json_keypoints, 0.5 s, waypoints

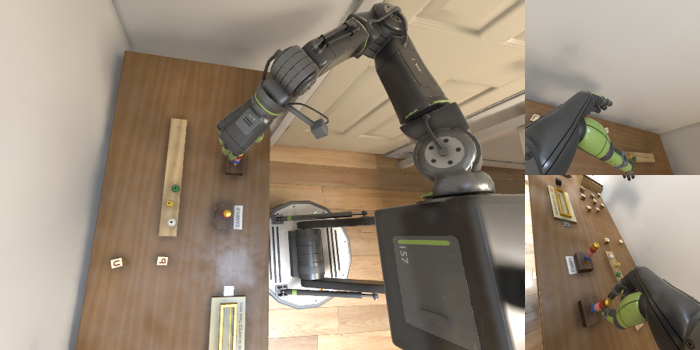R 405 -284 108, 1 0 -100, 77 64 0, 8, tips 16 30 125, 15 61 126, 7 45 70, -9 41 62, -22 41 56. L 591 108 259, -1 -95 -30, -97 -7 24, 96, tips 15 12 123, 21 -106 124, 4 -106 125, -13 -107 122, -28 -104 102. Camera 480 -100 662, -22 -22 -95, -98 5 21
{"right": {"points": [403.9, -283.6, 227.5, 394.1, -292.8, 107.4, 415.4, -274.9, 107.6], "thumb": [16.5, 30.3, 124.7], "index": [15.4, 61.4, 126.1], "middle": [6.7, 45.0, 69.8], "ring": [-9.4, 40.9, 62.4], "little": [-21.7, 40.8, 55.7]}, "left": {"points": [592.0, 222.9, 294.6, 535.0, 104.5, 272.4, 647.5, 112.3, 245.1], "thumb": [15.0, 12.0, 123.1], "index": [21.1, -105.6, 124.2], "middle": [4.0, -106.2, 125.3], "ring": [-12.6, -106.9, 121.5], "little": [-28.1, -104.4, 102.2]}}

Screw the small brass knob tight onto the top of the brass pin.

{"right": {"points": [405.3, -284.4, 228.5, 397.2, -290.3, 108.5, 412.5, -277.5, 108.5], "thumb": [3.0, 36.4, 123.9], "index": [27.4, 55.4, 125.2], "middle": [6.6, 44.9, 68.9], "ring": [-9.5, 40.9, 61.6], "little": [-20.9, 41.0, 54.8]}, "left": {"points": [591.9, 223.2, 294.7, 535.0, 104.8, 272.4, 647.4, 112.6, 245.1]}}
